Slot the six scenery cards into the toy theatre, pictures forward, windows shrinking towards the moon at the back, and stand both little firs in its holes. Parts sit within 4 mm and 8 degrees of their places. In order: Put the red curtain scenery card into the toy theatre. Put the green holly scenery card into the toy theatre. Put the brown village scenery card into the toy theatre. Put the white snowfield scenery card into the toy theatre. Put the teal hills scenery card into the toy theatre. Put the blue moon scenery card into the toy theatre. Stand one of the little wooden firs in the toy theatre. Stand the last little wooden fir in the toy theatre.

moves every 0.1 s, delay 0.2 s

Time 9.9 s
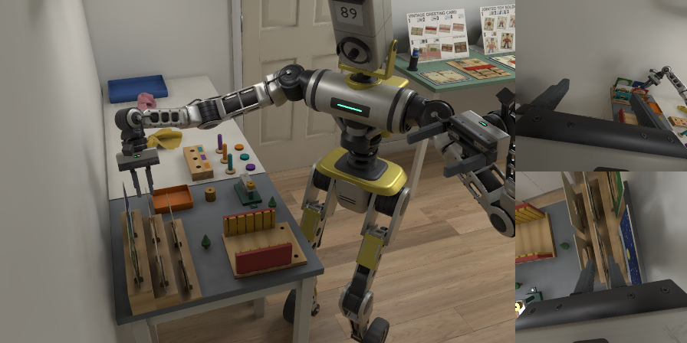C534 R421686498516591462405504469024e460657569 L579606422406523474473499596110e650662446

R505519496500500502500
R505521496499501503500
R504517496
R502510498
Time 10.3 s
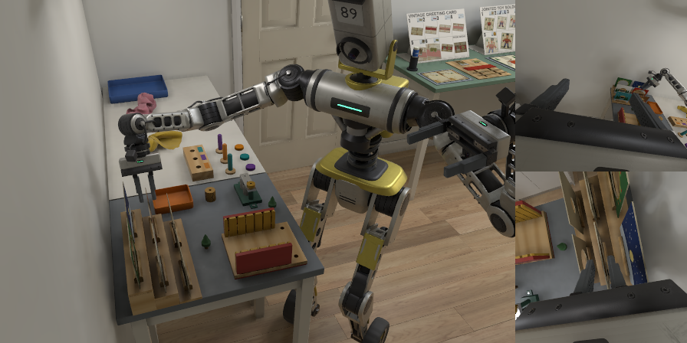C534 R423691497514591462405502470024e460659570 L579606422406523474473499596110e650662446

R501503499500500501500
hold
R500500501500500500476
hold
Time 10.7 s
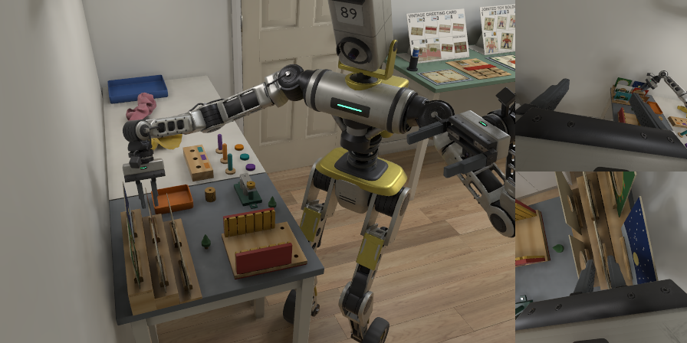C534 R424695496512591461405500470024e461662571 L579606422406523475473499596110e650662446

hold
hold
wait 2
R500490500
R500479500
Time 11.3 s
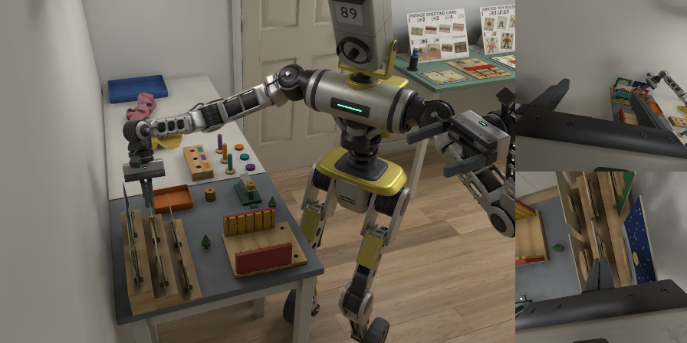C534 R423695496512591461405500470001e461662572 L579606422406523474473499596110e650662446

R501469500e496492494
R502464500
R507459499
R516458499
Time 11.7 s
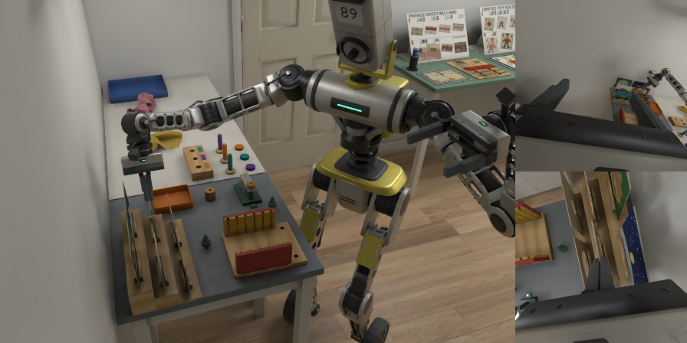C534 R424687496512591461405500470001e460659571 L579606422406523474473499596110e650662446

R532471498e497491510
R545487497
R552498497500501500500
R554501496
